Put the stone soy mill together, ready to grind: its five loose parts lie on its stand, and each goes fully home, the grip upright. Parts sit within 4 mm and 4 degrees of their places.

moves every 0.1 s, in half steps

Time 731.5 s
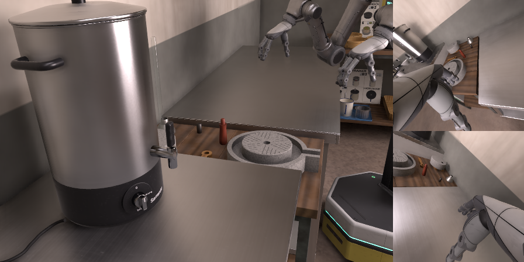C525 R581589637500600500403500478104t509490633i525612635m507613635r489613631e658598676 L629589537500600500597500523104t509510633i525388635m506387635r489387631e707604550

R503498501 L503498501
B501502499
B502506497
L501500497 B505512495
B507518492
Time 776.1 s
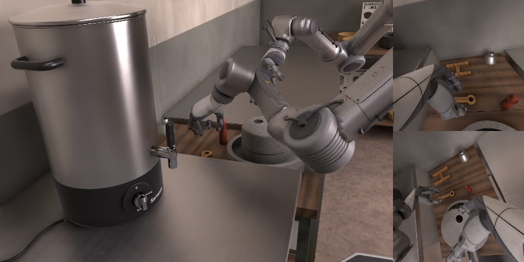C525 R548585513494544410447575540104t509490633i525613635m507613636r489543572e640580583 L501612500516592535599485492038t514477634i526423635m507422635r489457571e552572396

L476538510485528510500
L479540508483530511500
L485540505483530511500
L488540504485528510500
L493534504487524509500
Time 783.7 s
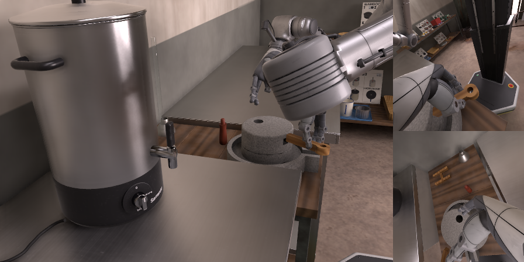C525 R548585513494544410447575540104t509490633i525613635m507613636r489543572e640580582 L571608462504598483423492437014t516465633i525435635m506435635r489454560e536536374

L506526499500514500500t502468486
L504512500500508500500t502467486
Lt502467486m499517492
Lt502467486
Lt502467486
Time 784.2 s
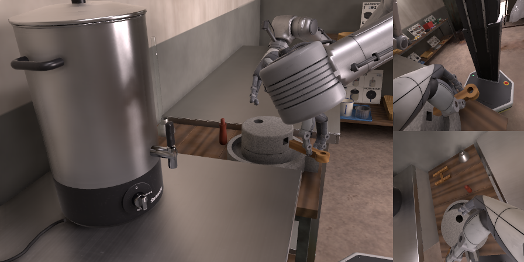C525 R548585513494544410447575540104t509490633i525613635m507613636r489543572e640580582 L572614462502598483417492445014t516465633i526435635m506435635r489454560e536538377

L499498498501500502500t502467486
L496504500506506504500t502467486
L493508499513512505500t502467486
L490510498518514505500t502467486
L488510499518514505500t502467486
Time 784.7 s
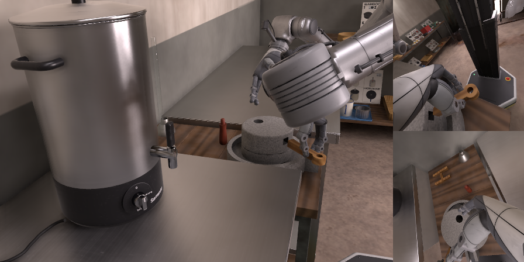C525 R548585513494544410447575540104t509490633i525613635m507613636r489543572e640580582 L570615462499599489414494450014t516465633i526435635m506435635r489454560e537538375

L489510501518516505500t502467486
L490510503518514505500t502467486
L493506504511508504500t502467486
L496500504t502467486
L498498505t502467486
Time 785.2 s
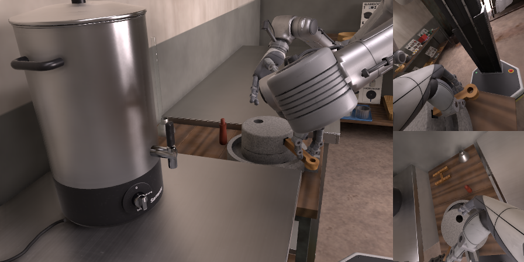C525 R548585513494544410447575540104t509490633i525613635m507613636r489543572e640580582 L567618464495600503409497459014t516465633i526435635m506435635r489454560e538539373

L499498503t502467486
L500500500t502467486
L499500498t501467486
L498502496t501467486
L496504497t501467486
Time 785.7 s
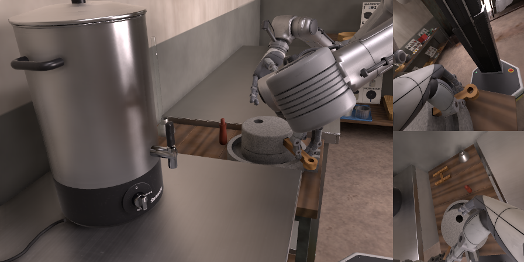C525 R548585513494544410447575540104t509490633i525613635m507613636r489543572e640580582 L566618464495600503409497459014t516465633i526435635m506435635r489454560e538539373

L500500500497498499500t501467486
L503494505495494498500t501467486
L504490513488486495500t501467486
L504486518483480493500t501467486
L504482522482480491500t501467486
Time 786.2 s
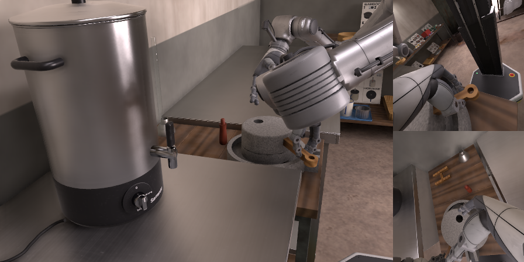C525 R548585513494544410447575540104t509490633i525613635m507613636r489543572e640580582 L567617466498600496412497452014t516465633i526435635m506435635r489454560e537539377

L505482524483480488500t501467486m500517491
L503490514489486492500t501467486
L504496503t501467486
Lt501467486i496518493m498516492
Lt501467486
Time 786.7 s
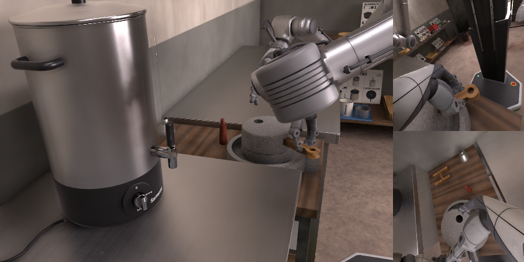C525 R548585513494544410447575540104t509490633i525613635m507613636r489543572e640580582 L567614469506599486418497443014t516465633i526436635m508435635r489454560e535539381

Lt501467486
Lt501467486
Lt501468486
L502500499t501468486
Lt501468486
Lt501468486
Lt501468486
Lt501468486
L499498503t501468486
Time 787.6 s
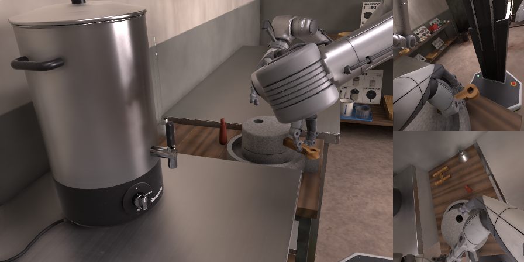C525 R548585513494544410447575540104t509490633i525613635m507613636r489543572e640580582 L567614469506599487418497443014t516465633i525435635m507435635r489454560e535539381

L495498507t501468486
L493498512t501468486
L492498515499502503500t501468486
L490498516t500468486
L490498516t500468486
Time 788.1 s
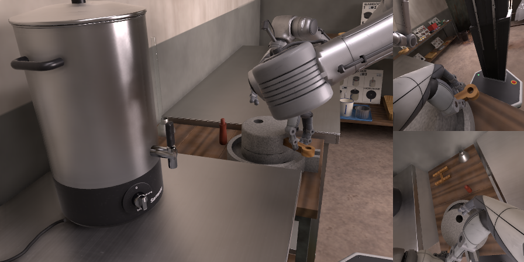C525 R548585513494544410447575540104t509490633i525613635m507613636r489543572e640580582 L565614473505599486418496443014t516465633i525435635m507435635r489454560e534539385

L491498513t500468486
L494498510t500468486
L495498509t500468486
L497498508t500468486
Lt500468486
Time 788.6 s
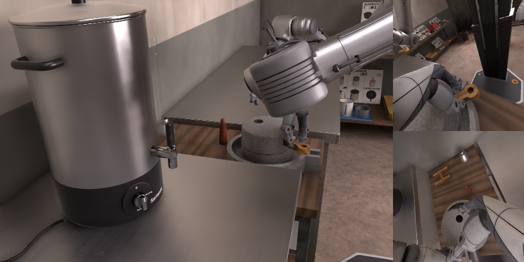C525 R548585513494544410447575540104t509490633i525613635m507613636r489543572e640580582 L563614476505599486418496444014t516465633i526435635m507435635r489454560e533539388

Lt500468486
L497498504t500468486
Lt500468486
Lt500468486
Lt499483495i498509497m500508497
L499496503t500499500i500501500m500501500
Lt500501500i500499500m500499500
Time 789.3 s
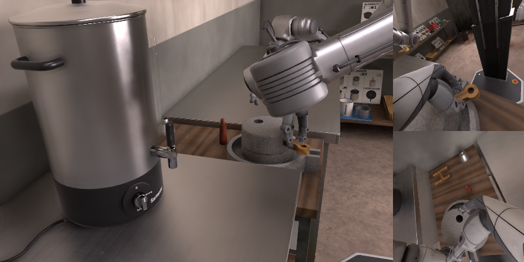C525 R548585513494544410447575540104t509490633i525613635m507613636r489543572e640580582 L563614476505599486418496444016t516467634i526435636m507434636r489454560e533539388

hold
Lt500500499i500499499m500499499
Li500499500
L502492499t499504500i500495500m500495500r500500501
L502482499t499508500i500491500m500491500r500502505
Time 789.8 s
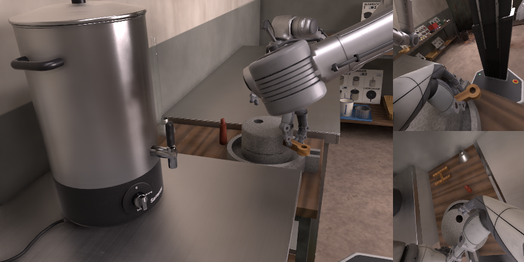C525 R548585513494544410447575540104t509490633i525613635m507613636r489543572e640580582 L563613476505599486418496443023t515470633i526431635m507430635r489454561e533539388

L504466498t498511500i500489500m500489500r500501506
L504452498t498511500i500489500m500489500r500501506e488466499
L502450499t499506500r500501506
L502460499i500496500r500501505
L501476497
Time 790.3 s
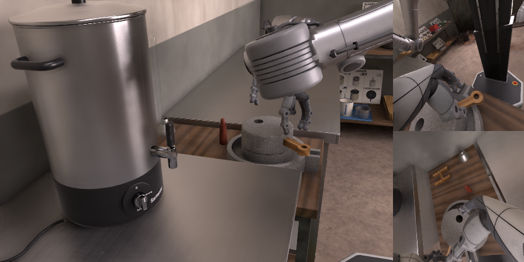C525 R548585513494544410447575540104t509490633i525613635m507613636r489543572e640580582 L563603476504599486418496443047t513481634i526418635m507418635r489456570e531532387

hold
hold
hold
B499499504
B498495515
B496489531
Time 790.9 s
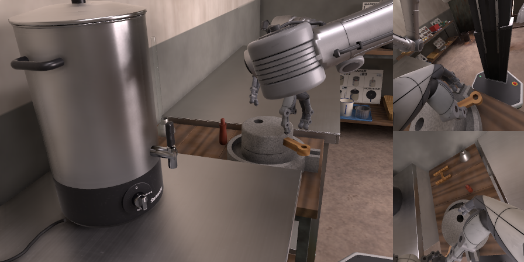C525 R548585512495544410446575539104t509490633i525613635m507613636r489543572e638580583 L563602475505599486418496443047t513481633i526418635m507418635r489456571e533531385

B493484546
B492480557
B491478564
B491477566
B492477564
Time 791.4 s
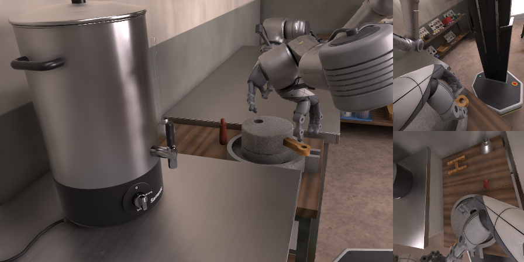C525 R545585496515544411439575526104t509490633i525613635m507613636r489543572e618580585 L568602463508599488433496426047t513481633i526418635m507418635r489456571e558531369

B492479559
B493483549
B495489534
B498494518
hold
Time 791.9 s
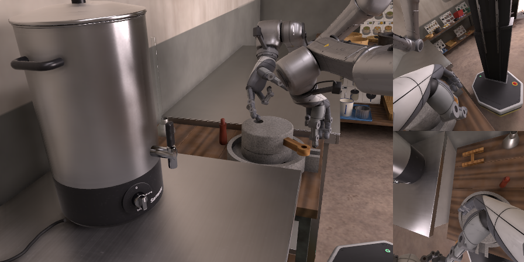C525 R546585485529544415435575516104t509490633i525613635m507613636r489543572e603580584 L574602456509599489446496416047t513481633i526418635m507418635r489456571e578531361

hold
hold
hold
R503498501t500501501i500498501
R491496509502496504500t501505501i500495501m500496500
